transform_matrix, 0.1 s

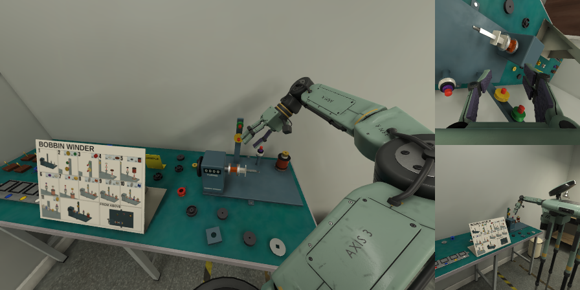R 743 -56 222, -14 61 -78, -36 70 61, 62. Base. Camera 243 12 552, 80 11 -58, 14 -99 0
matrix: -0.922 -0.363 -0.137 0.743 -0.367 0.703 0.609 -0.056 -0.124 0.612 -0.781 0.222; gripper: 0.062
base: 0.000 0.000 0.000

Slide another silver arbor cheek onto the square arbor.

matrix: -0.918 -0.376 -0.126 0.753 -0.376 0.724 0.579 -0.050 -0.126 0.579 -0.806 0.222
